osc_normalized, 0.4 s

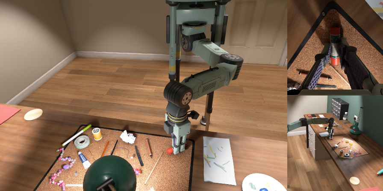R 855 0 23, 0 0 -100, 76 65 -1, 19. Camera 1369 67 636, -77 -27 -58, -27 96 -8

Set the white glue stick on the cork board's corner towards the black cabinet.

[0.000, 0.000, 0.000, 0.000, 0.000, 0.000, 0.33]
